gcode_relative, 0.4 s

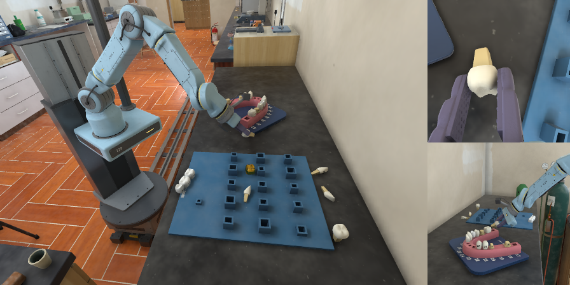R 710 183 54, 62 35 -70, 76 -48 44, 26. Camera 1017 -368 491, -51 61 -61, 79 61 -6

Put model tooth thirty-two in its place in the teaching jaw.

G91 G1 X-7.4 Y15.0 Z14.6 A-19.0 B-1.4 C25.3 S0.4
